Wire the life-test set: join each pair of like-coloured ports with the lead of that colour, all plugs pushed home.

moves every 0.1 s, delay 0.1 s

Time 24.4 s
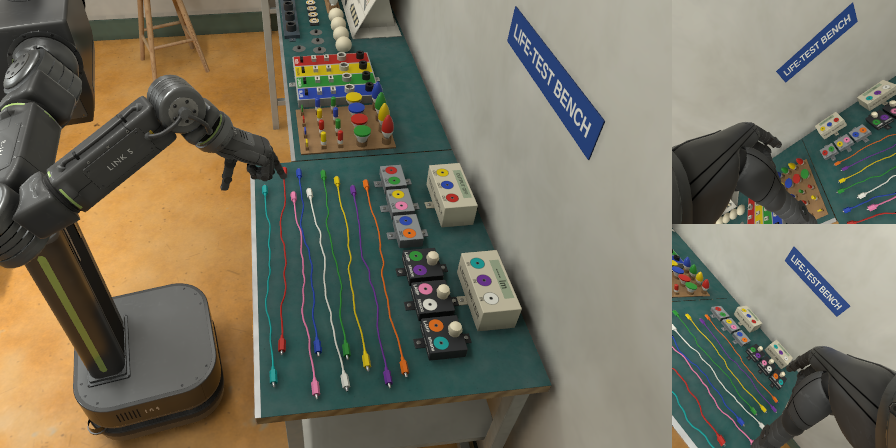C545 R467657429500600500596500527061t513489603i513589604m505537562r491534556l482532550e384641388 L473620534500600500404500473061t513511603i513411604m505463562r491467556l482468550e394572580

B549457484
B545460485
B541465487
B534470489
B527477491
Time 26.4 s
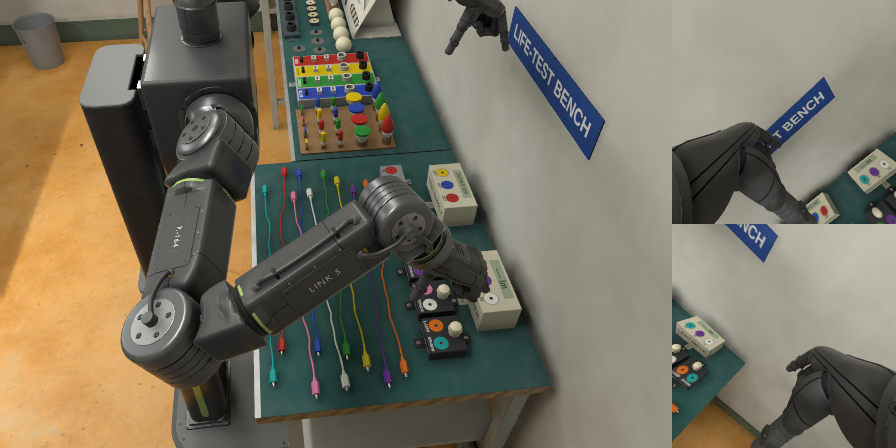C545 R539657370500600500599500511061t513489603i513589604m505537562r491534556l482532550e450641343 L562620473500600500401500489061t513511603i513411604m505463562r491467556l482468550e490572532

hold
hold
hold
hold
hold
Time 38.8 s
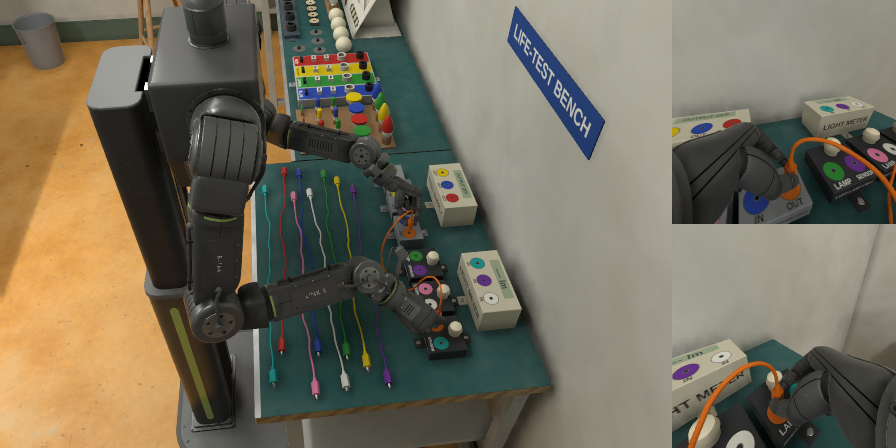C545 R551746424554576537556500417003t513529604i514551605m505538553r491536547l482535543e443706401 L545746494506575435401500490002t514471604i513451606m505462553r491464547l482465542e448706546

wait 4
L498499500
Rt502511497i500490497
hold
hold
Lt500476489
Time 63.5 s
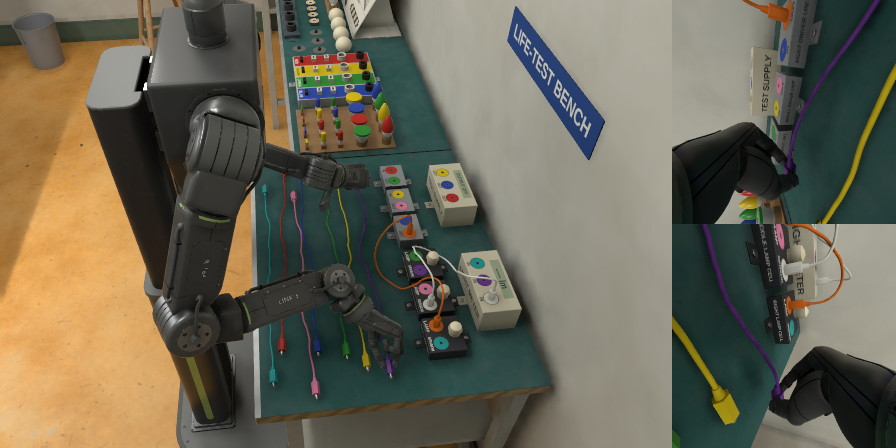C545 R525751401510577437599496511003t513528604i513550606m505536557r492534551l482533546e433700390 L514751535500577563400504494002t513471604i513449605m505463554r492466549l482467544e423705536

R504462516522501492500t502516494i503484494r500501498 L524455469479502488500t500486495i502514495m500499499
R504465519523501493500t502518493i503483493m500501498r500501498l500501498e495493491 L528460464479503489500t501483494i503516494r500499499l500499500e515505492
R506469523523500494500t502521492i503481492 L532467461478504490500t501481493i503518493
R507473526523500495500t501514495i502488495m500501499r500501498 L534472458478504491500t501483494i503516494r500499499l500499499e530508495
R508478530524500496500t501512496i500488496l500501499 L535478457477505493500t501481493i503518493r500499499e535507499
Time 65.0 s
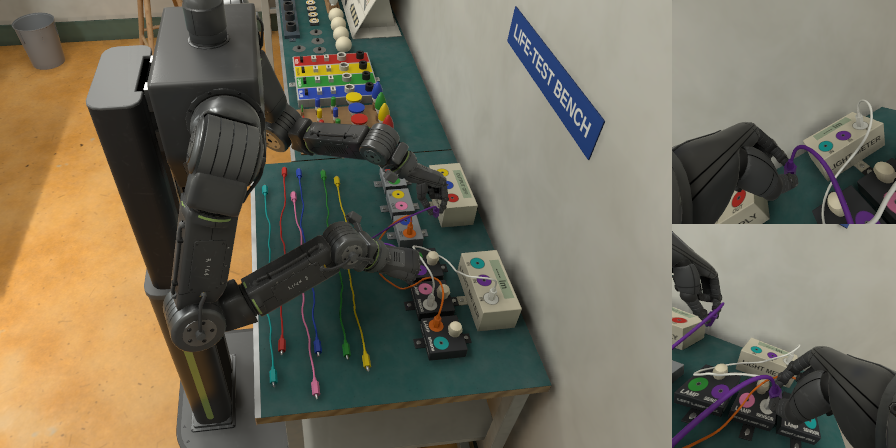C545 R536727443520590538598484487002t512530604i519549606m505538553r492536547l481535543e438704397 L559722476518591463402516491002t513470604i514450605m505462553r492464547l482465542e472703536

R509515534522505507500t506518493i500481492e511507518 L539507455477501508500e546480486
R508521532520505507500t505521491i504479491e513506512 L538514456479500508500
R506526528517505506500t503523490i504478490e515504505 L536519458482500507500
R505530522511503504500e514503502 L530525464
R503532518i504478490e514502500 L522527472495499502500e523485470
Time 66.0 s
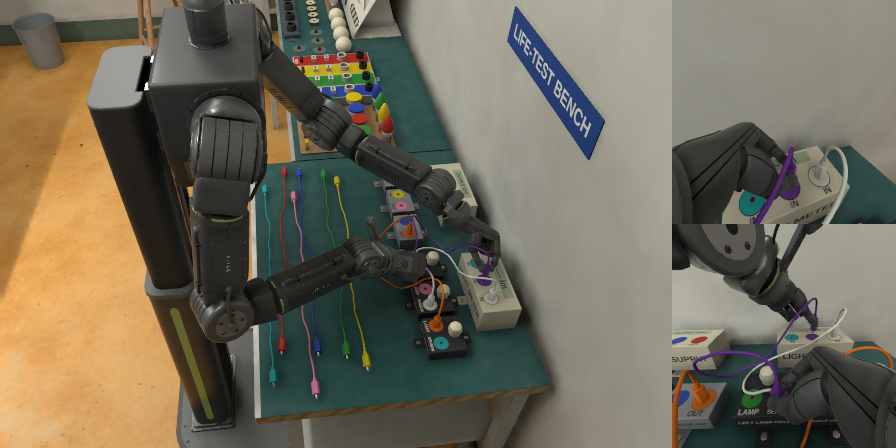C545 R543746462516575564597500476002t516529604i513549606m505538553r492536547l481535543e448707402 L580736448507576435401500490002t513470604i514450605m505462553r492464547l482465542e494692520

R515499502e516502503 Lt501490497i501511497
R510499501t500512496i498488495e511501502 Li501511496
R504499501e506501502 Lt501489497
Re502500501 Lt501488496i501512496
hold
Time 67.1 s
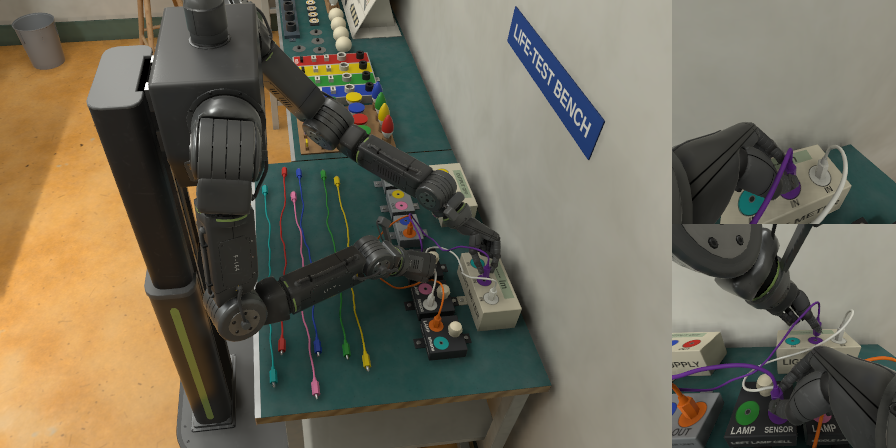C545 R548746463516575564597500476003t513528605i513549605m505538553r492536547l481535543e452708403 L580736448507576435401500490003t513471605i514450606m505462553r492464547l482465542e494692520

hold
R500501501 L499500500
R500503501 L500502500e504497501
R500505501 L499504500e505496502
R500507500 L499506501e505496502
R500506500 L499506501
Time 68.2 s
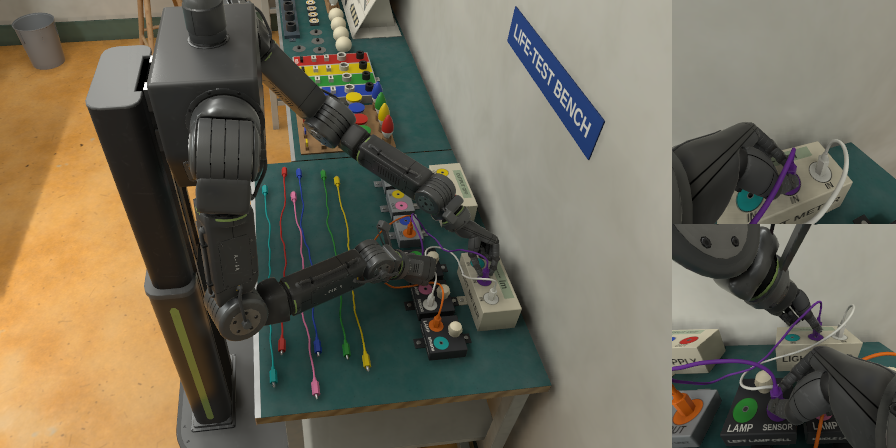C545 R548748462516575564597500476003t514528605i514549606m505538553r492536547l481535543e453708403 L580738448507575435401500490003t513471605i514450606m505462553r492464547l482465542e496690520

Rt501523491i504478490 Lt502479492i504521491
Rt501525489i505476488 Lt502476490i504523489
Lt502475489i504523489
Rt502530485i506471483 Lt504470485i506528485
R499502500t503534482i507467480 L499502500t505466482i506532481
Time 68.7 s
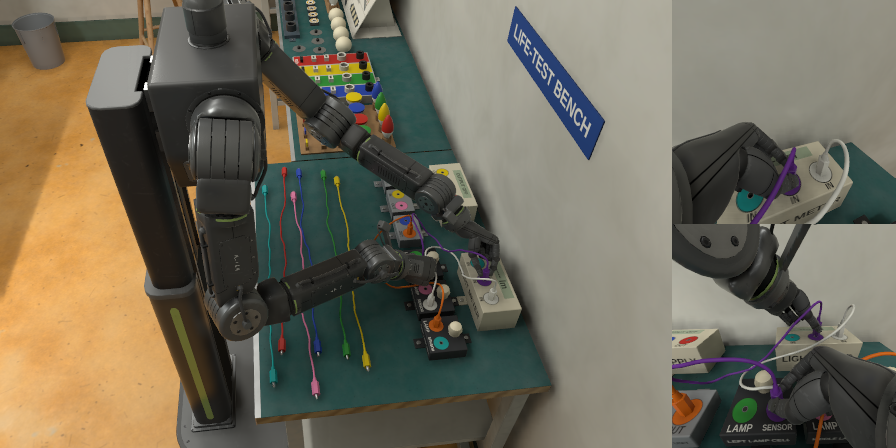C545 R548748462516575564597500476002t514528604i513548606m505538553r492536547l481535543e453708403 L580738448507576435401500490002t513471605i514451605m505462553r492464547l482465542e496690520

R498504500 L499503500e504497501
R498506500i507467479 L499506500e505496501
R498509500 L499508500t504466481e505496501
R498510501 L498510500e504497499
R498511501 L498511501e503497498
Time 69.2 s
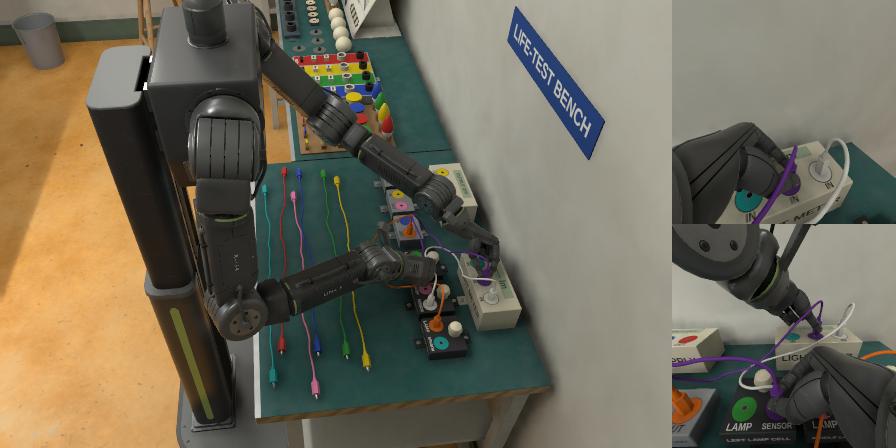C545 R548749462516575564597499476002t515529604i514548606m505538553r492536547l481535543e453708403 L580739448507575435401500490001t514470604i513451605m505462553r492464547l482465542e497689520

Le501498498
hold
hold
hold
hold
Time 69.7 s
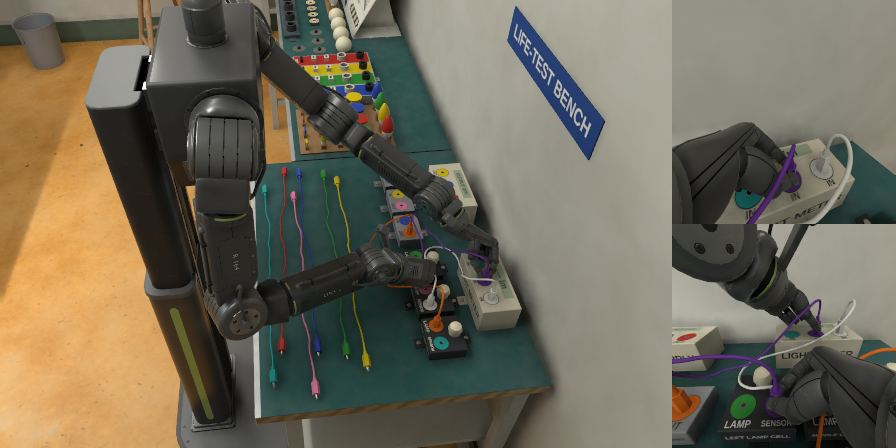C545 R548750462516575564597499476002t516529604i514548605m505538553r492536547l481535543e453707403 L580740448507575434401500490001t514470604i513450605m505462553r492464547l482465542e498688520

hold
R498503501 L499503500
R498501501i507467480 L499500500t502474488i505526487
R498500501t501526488i505475487m500500502r500499501l500500501 L499499500t500491497i501509497
R498500501t498509496i501493496m500500504r500499503l501498504 L498499499t500501500i500499500
R498500501t498496500i500506500m500498507r500498507l501497505
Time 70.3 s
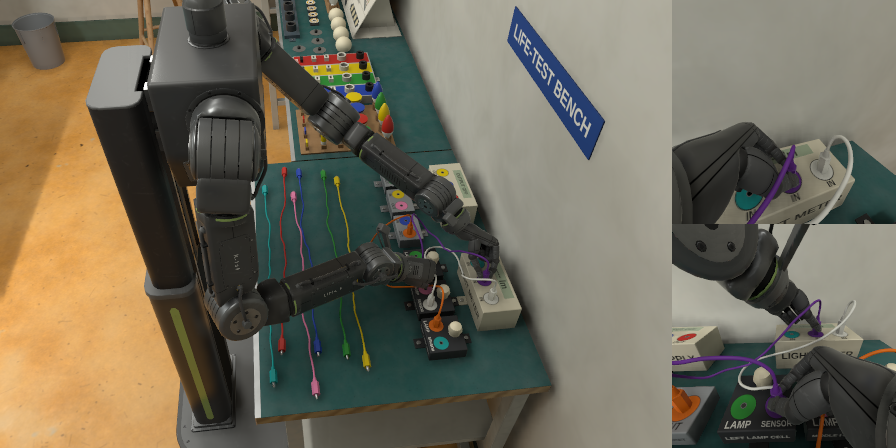C545 R548750462516575564597500476002t515528604i513549605m505537555r492535548l482535544e453708403 L580740448507576435401500490003t513471605i513449606m505462553r492464547l482465542e498689521

R498499500t497494500i499508500m500499507r500499505l501498505 L498499500t500501500i500498500
R498495497t497493500i499508500 L498495504t501502500i500498500
R497489493t498495500r500500502l500500502 L497489508t501506500i500495500m500500501r500501501l500501501
R496482489t500499500m500500502 L495482513t500506500m500500503r500500503l501502502
R495475486499500499500i500501500m500500501r500500502l500500501 L493475518500500499500t499504500i500498500m500501504r500502505l500501503
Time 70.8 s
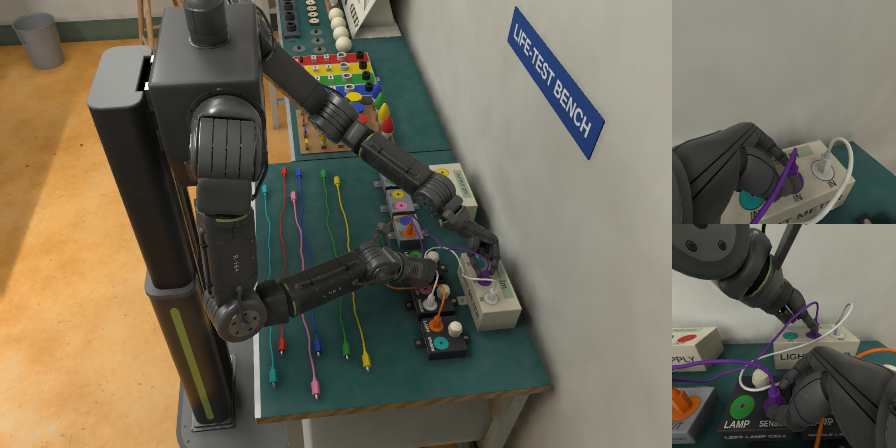C545 R547747460516575564597500476013t512522604i513557605m505536562r492534554l482533549e452707401 L580737450507576435401500490011t514476605i513444606m505462554r492464548l482466543e497689524

R494470486496499496500i500499500r500500502l500500501 L488465525504500496500t499501500m500500505r500501503l501502504
R493468487492497493500i500498500 L482458531509500493500r500502503l500501505e489503542
R492466488487496489500 L472462538514499490500m500499503r500502503e481505546
R491467488483496488500 L463472544517499488500m500500502r500501503e474507547
R488470485481497487500 L457484547519498487500m500500502l500500501e467508545
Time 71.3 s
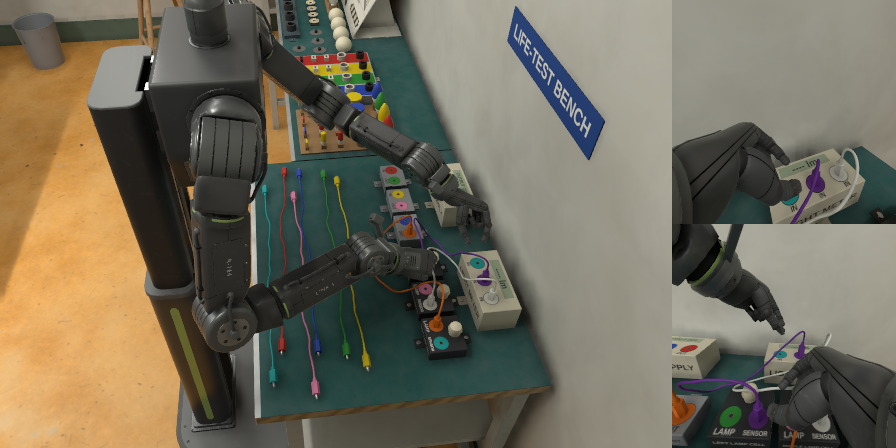C545 R545734454522582554597487481011t512523604i513556605m505536562r492534556l482533550e447705396 L572723464516583446401512489012t513477605i513443606m505462559r492467554l482467549e491692542

R485475482480498488500 L454492548520497487500e463507542
R482482478480499489500 L453498548521496489500m500500502r500499501e462505538
R480488476479499490500 L453502547522495490500e462503534
R478494474478500491500e475490490 L453505547522494492500l501500501e463501531
R478498474478501493500 L453506547522493493500m500501501e464499528
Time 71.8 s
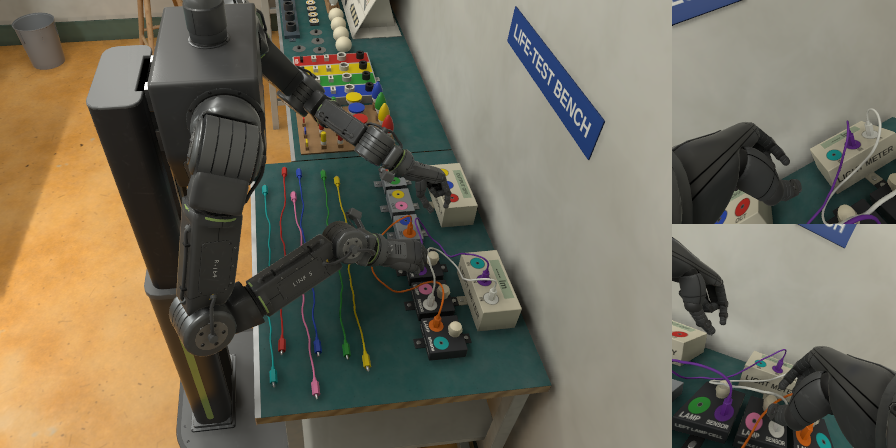C545 R538726444534590527594467490011t512523604i513556605m505536562r492534556l482533550e438702392 L553722486533591475406532490012t513477605i513444606m505463562r492466555l482467550e475694559

R478502474477502495500 L454507547523492495500e466498525
R478505475477503496500 L454509546523491497500e462500519
R479508475477504498500 L455510546523491499500e455504511
R479509475477504499500t500498500i500502500 L455511546523490502500t499502500i499499500e447508504
R480512475477504501500 L455512546523490504500e443508499
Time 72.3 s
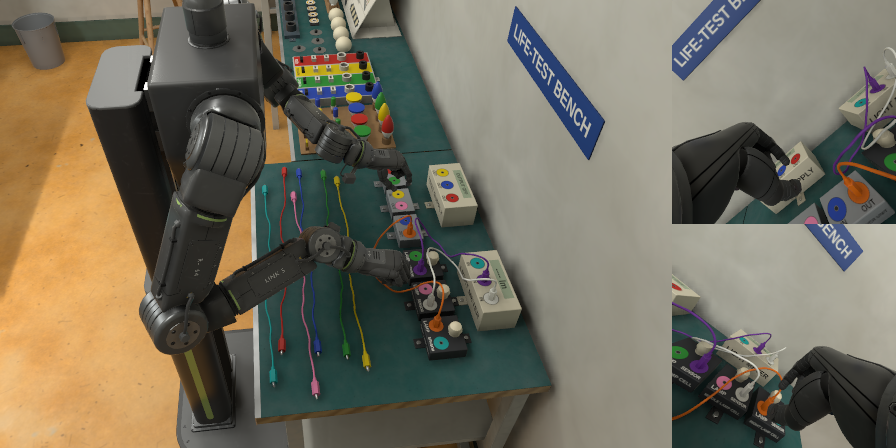C545 R529729432539592494592461499012t512522604i513556605m505536562r492534556l482533550e427698391 L534725508539592509409539490012t513478605i513444606m506464562r492466555l483467550e457694567

R481514476477504503500 L456514546523490506500e442506496
R482517477477504505500 L457517546522491508500e443503494
R484519478477503506500 L458519546522492510500e444500491
R484522479478503508500 L459523546521493512500e447499488
R486524480478503509500 L461528545521493514500e450498484
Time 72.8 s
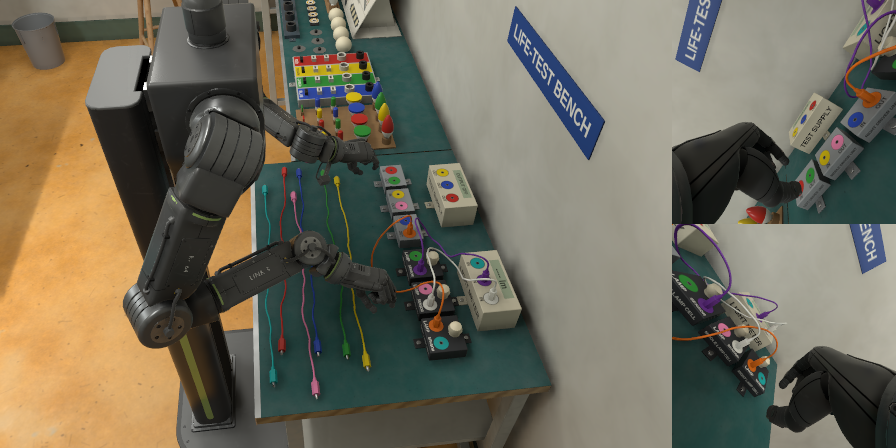C545 R521736421532587462595469507014t512521604i513558605m505536562r492534556l482533550e422696393 L516732529526587542406532490014t512479605i512443606m506464562r492466555l483467550e433695565

R486525480479502510500 L463536542520494515500e455500478
R488527481479502511500 L467541538519495516500e461502472
R489529483480501512500 L473542530518496518500e472507466
R491530486480501513500 L480539522517497518500e483512463
R493527490482500513500 L488533513515498517500e493514462
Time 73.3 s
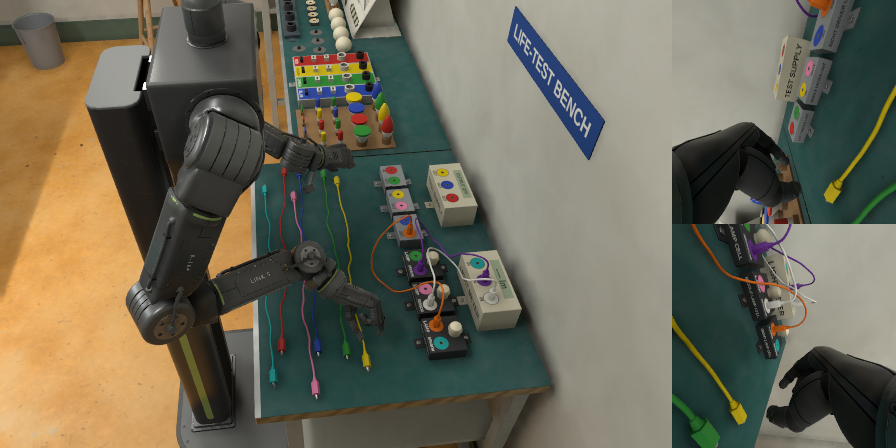C545 R515748412517575436599488512014t512521604i513558605m505536562r492534556l482533550e424698396 L503747545503575566401512490014t512479605i512443606m506464562r492466555l483467550e417696554

R497523494485500511500 L493526506512499515500e499514466
R498515497491500508500 L497516502508499510500e502509477
Le502505488
hold
hold
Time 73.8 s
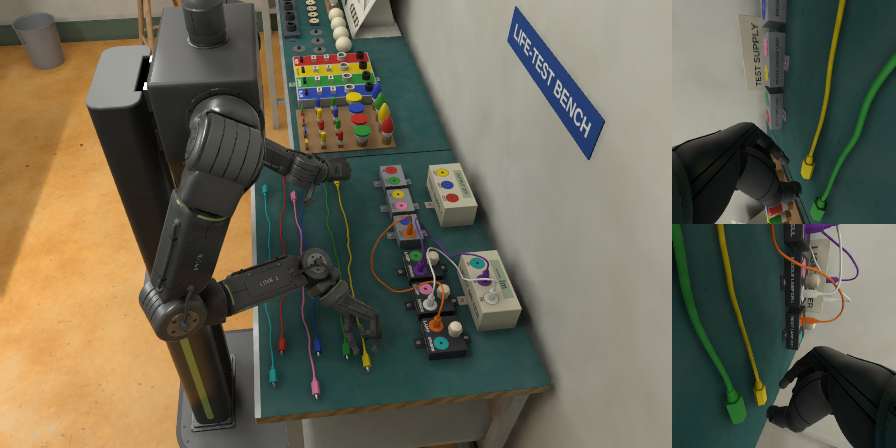C545 R513754410509567426599501512014t512521604i513558605m505536562r492534556l482533550e427701399 L501754547492567574401500489014t512479605i512443606m506464562r492466555l483467550e417700545

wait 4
L501500499
hold
hold
L500500500
hold
hold
R501508498499500503500 L500508501500502503500e499501495
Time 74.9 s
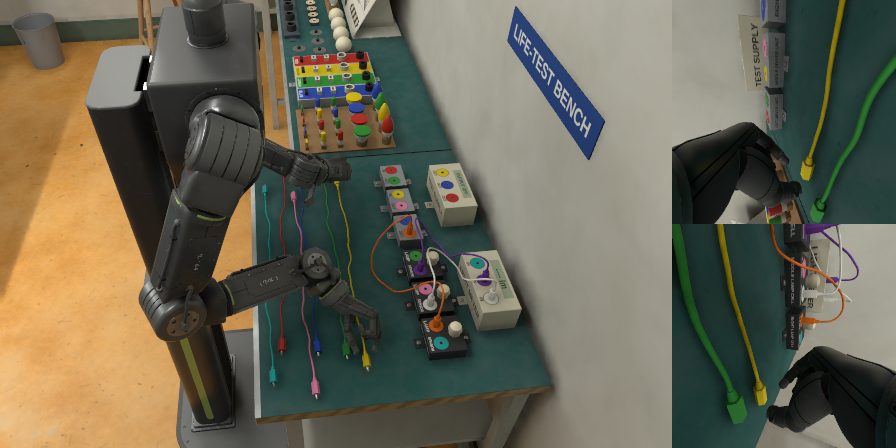C545 R513754410509567426599500512014t512521604i513558605m505536562r492534556l482533550e427701399 L501754547492567574401500489014t512479605i512443606m506464562r492466555l483467550e417700545

R502515496499501505500 L500515501499503505500e499503490
R502518496 L500518501499503505500e500503489
R501516498500500503500t501503500i500498500 L500516500t500496500i500505500
R500511499t500505500i500496500 L500511500t501494500i501507500
R500507500 L499507500t500494500i501507500
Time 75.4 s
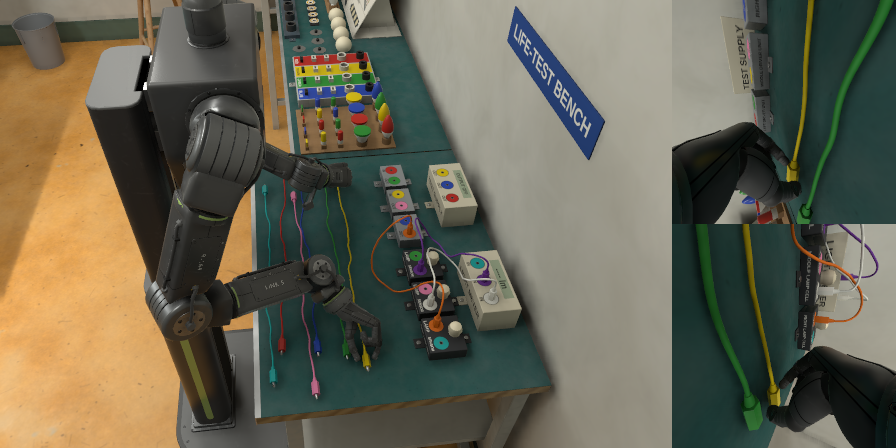C545 R514760409505567426599506512011t513523604i513556605m505536562r492534556l482533550e430702400 L501760547491567574400495492009t513476605i513446606m506464562r492466555l483467550e418701542

Rt500504500i500496500 Lt500495500i501507500
Rt500504500i500496500 L499503500t500495500i501508500
Ri500496500 Lt500496499i501508498
Rt500504500i501495500 Lt501488496i503516494m500500498r500500499l500500498
Rt500504500i501494500 Lt503479491i505523488m500500497r500500497
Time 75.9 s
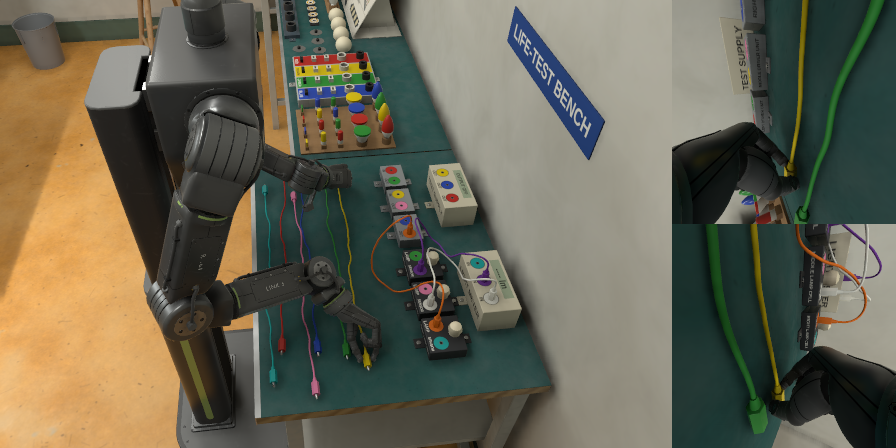C545 R514760409505567426599505512005t513527604i513554606m505536562r492534556l482533550e430702400 L501760547492567574400496492005t512473605i513449607m505464562r492466555l483467550e418701541

Rt501504499i501494498 Lt503477490i505526487
Rt502513496i503486495m500500498r500500498l500500498 Li505527487m500500497l501500498
R499501499t502521491i504478490m500500497l501500498 L498502500m500500497r500500498
R499498500t503522490i505476489r500500497 L498499500r500500498l501500498
R498494502501500500500i504475489m500500497l501501498 L498494500m500500497r500500498l500500498
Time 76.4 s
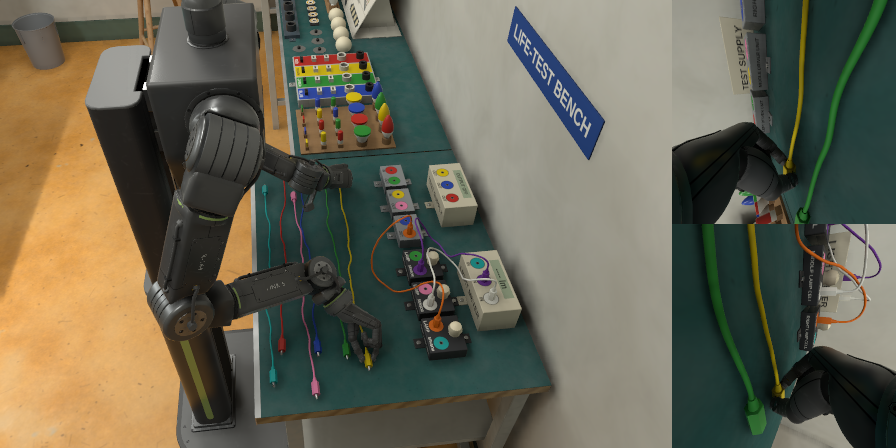C545 R514760409506566425599505512001t513531604i514553606m505536560r492534554l482533548e430702400 L501760547492567574400496492001t513470604i513449606m506463558r492466552l483467547e418701542

R499488505505500498500m500500497r500500498 L500487500495500497500
R501481509510501495500t501514495i503483494r500500498l500500498 L502479500491499493500t501482493i504523490m500500497r500500498l500500498
R503475516516500492500t500509497i502490497m500500497r500500498l500500498 L506471501486499489500t500488496i502516494r500500498
R504470524520500491500t499510497r500500498 L509464501483499487500t500490497i502513496m500500498l500499498
R506465535522499491500m500500497r500500498l500500498 L513460501481499486500t500489497m500499498r500499498
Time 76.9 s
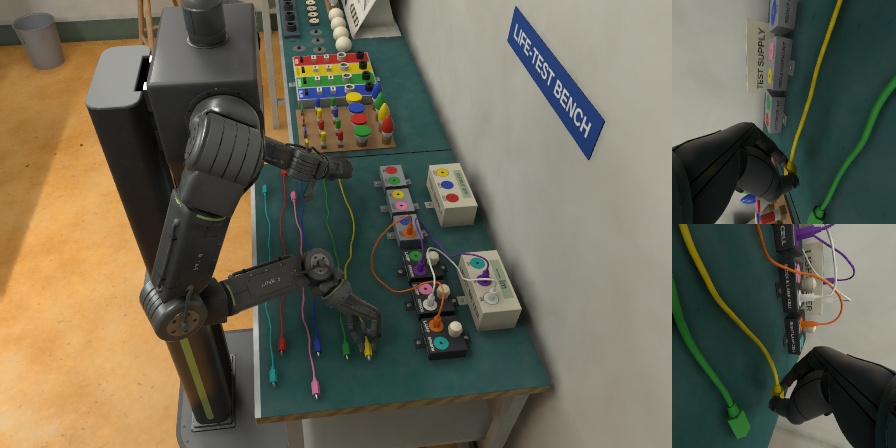C545 R515752414511577437599496512002t514529604i513551605m506537556r492534551l482533545e426700399 L503751547498577563400505491003t513472604i513451606m506463554r492466549l482467544e413698546

R508463544522498492500r500500498 L516460501481499486500t500487496i502514495e494489520
R510463551523497493500t500512496i501488496m500501498r500501498l500501498 L519462501480499487500t501484495i502516494l500499499
R512465554523497494500t501515495i502486495e510507507 L522464501479499488500t501486495i502513495r499499499
R512469556524496495500t502517494i503484494m500501499e518509504 L526468500478500489500t501487496i502512496
R512473556524496496500t502519493i503482493r499501499l500501499e526511501 L529471500478500490500l500499500
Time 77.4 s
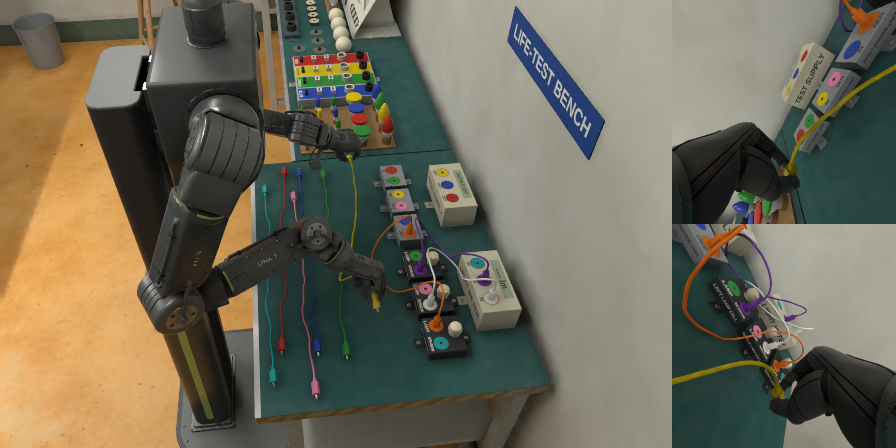C545 R519738434521591464598482511003t513529604i513551605m506537553r492535548l482534543e426701402 L511737547512591540403518487004t513473605i513451606m506462552r492465547l482466543e412695552

R512477557524495498500t502521491i503479491e529511505 L533475499478500491500r500499500
R513480559524494500500t502523490i503477490e529511511 L535478499478500492500
R513484560524494501500r500501499e534511512 L537481499477500493500
R514487561524494503500i504478490e536511514 L538484500477500494500t500487496i502514495
R514490561524494504500t503523490e541510513 L539487499476499495500t501484495i503516494
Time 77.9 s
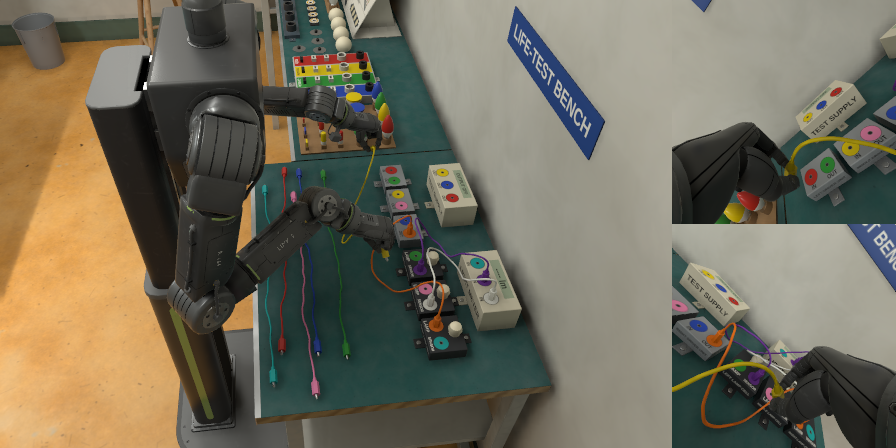C545 R526729464524597503596476511002t513530604i514550605m506538553r492536547l482535542e441707407 L527727545523597504405524479004t513473605i513451606m506462552r492464547l482465543e423695561

R514492562524494506500e545508514 L539488499476499496500t501482493i503518492
R514495562523495507500e552505511 L539490498476498496500t502479492i504520491
R515497562523495509500e557501510 L540492499476498497500t502477491i504522490
R515501562522496511500e560498510 L540494498476497498500t502475489i505524488
R515504561522496512500e553496517 L541496498476496500500
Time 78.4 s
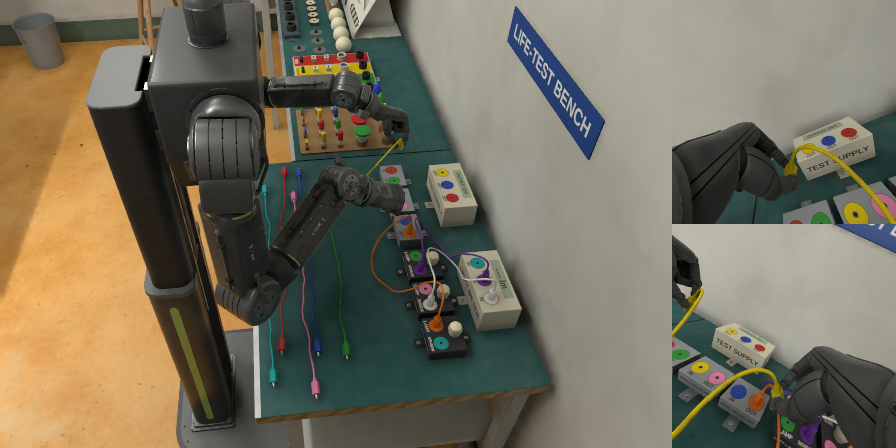C545 R532726489515593533598481511002t513530604i514550605m506538553r492536547l482535542e458709411 L543723543527592473407519469003t513472605i513452606m506462552r492464547l482465543e435696564

R515510560521497513500e539495527 L540501497476495501500
R515515560521498513500e526495535 L539504497477495501500t502476490
R514523558519499513500 L537511497480495502500
R512530553516500511500e521492537 L535516497483495502500
R509534542510500508500e524490528 L530524497489496502500
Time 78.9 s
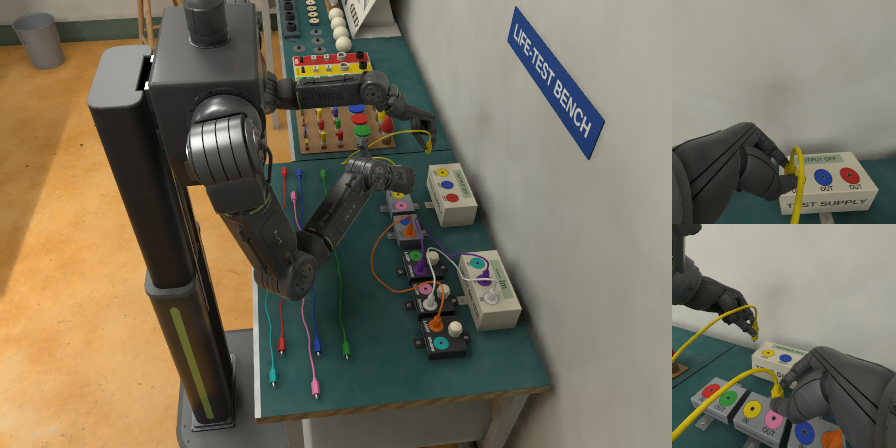C545 R539733519496578562599497511002t513530604i514550605m506538553r492536547l482535542e476706426 L563725541528578444409503458003t513472605i513452606m506462552r492464547l482465543e454698562

R507534530e525489519 L525528496
R504530517e522491512 L516528496
R502524509e517493508 L509523497
R501515503e511495504 L503514498
Rt504520492i503481492 L500506499t502479491i504522490
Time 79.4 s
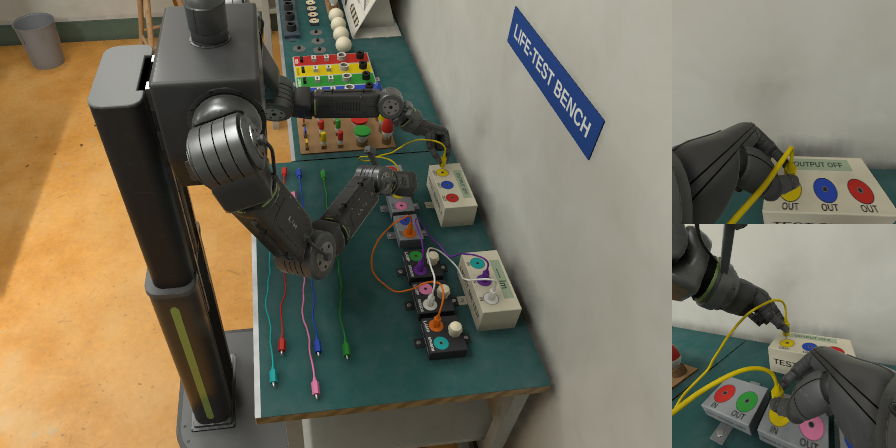C545 R541745529493576565599500511002t513530604i514550605m506538553r492536547l482535542e484703432 L570736540528575441410500456003t513472605i513452606m506462552r492464547l482465543e461699557

Rt503513495i501488496 Lt501486495i503515494
Rt502511496i501491497 Lt500488496i502513495
hold
Rt500511496 Lt501487496
hold
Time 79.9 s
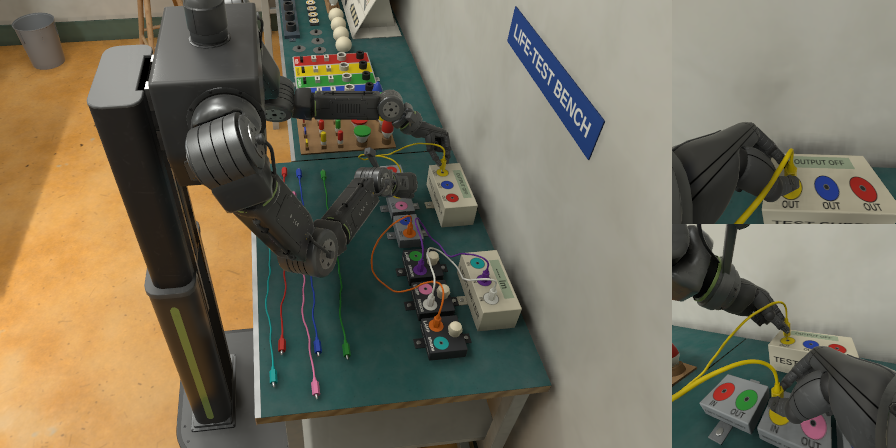C545 R541746529493576565599500511002t515530604i513551605m506538553r492536547l482535542e484703432 L570736541529575441410500456004t513473605i513452606m506462552r492464547l482465543e461699557

L499498499
R499499498 L498498498
hold
hold
hold
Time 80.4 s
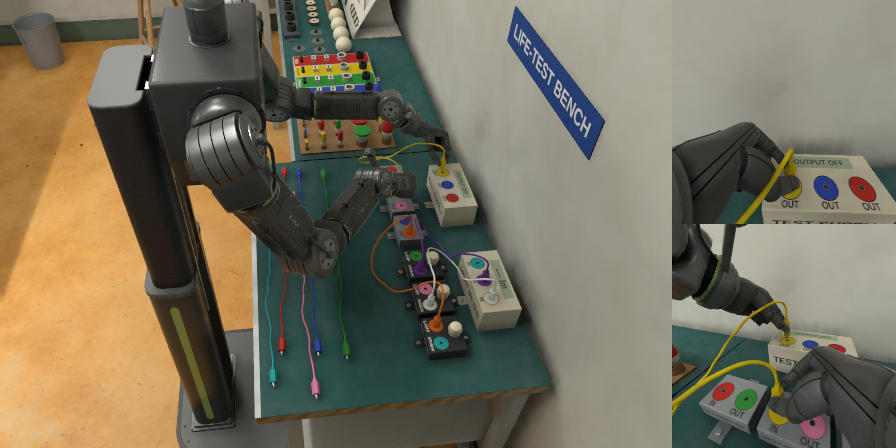C545 R541746528493576565599500511002t515530604i513551605m506538553r492536547l482535542e484703431 L570736540529575441410500456004t513473605i513452606m506462552r492464547l482465543e461699557

hold
Rt499510497i502489497
R499500499 L500499499
R500501498e504499498 L501500499
R501503497e507498497 L501502499
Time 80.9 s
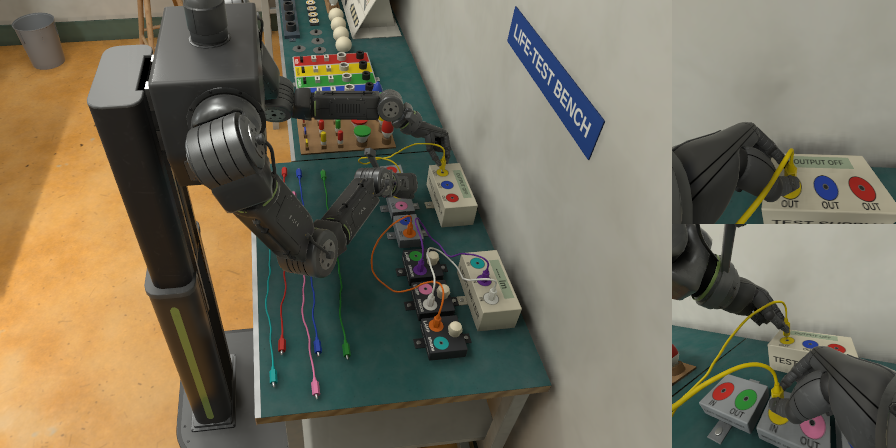C545 R541746528493576565599500511003t514529604i513551606m506538553r492536547l482535542e485703431 L570736540529575441410500456004t513473605i513452606m506462552r492464547l482465543e461699557

R501505497e508497497 L501504499
R499507498e506497498 L500505499
R497506498e505498499 L500506499
R497505498e504499499 L499505499
Rt500512496i501489496e503499499 L499503498
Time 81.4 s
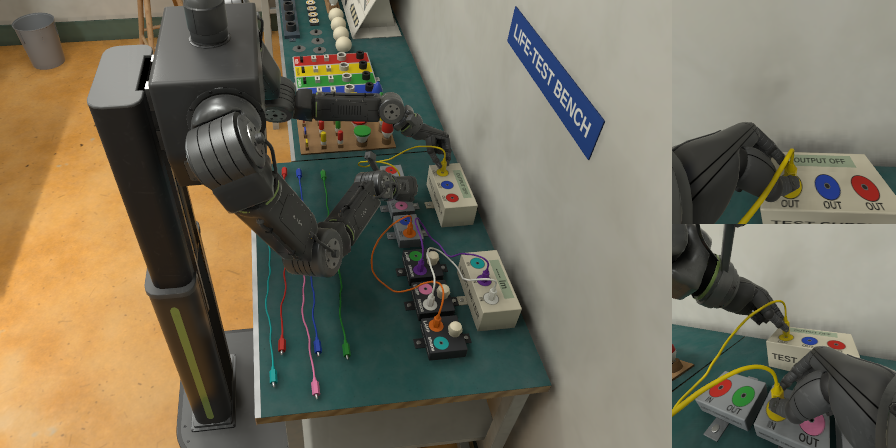C545 R541748528493576565599500511003t514529604i514551606m506538553r492536547l482535542e487702430 L571738540529575441410500456004t513473605i513452606m506462552r492464547l482465543e462699557

Rt501515495i502487495 Lt501485495i503515494
Rt501517494i502484494 Lt501482494i503517493
Rt501519492i503482493 Lt501480493i503519492
Rt501521491i503480492 Lt501477491i503522490
Rt501523489i504478490 Lt502475490i504524489
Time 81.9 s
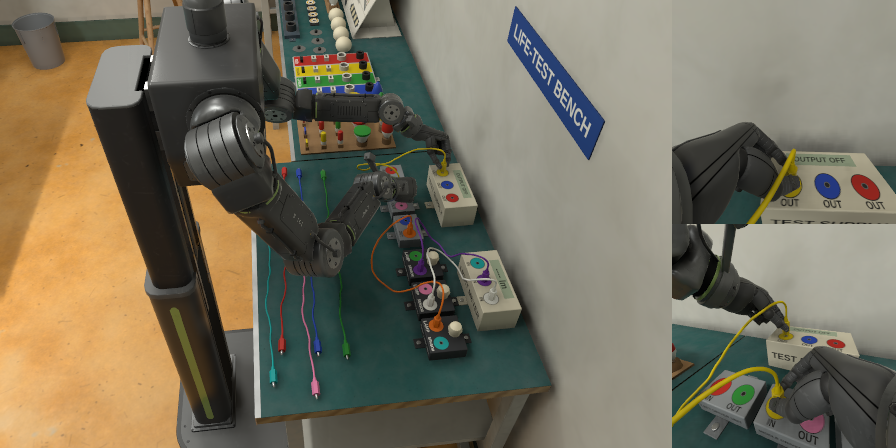C545 R541748528493575565599500511002t514530604i514551605m506538553r492536547l482535542e488702430 L571738540529575441410500456003t513473605i515452606m506462552r492464547l482465543e462699556

Li503524488
R499501500t503529484i503470483 Lt504467483i505531481
R499502500t504531483i505469481e503499501 L500501499t505465482i507533479
R498504500i505468481e505498501 L499503499
R498507500e506498501 L499506499
